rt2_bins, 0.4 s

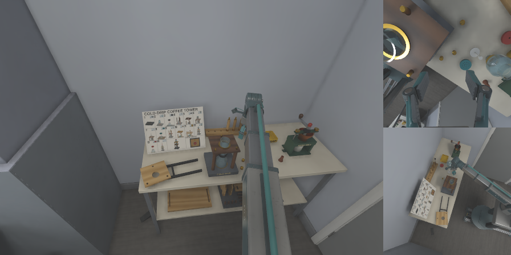R 746 -231 252, 0 0 -100, 65 -76 -1, 68. Camera 40 160 921, 76 -9 -64, -11 -99 0

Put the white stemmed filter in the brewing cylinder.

0 155 89 69 128 128 128 164
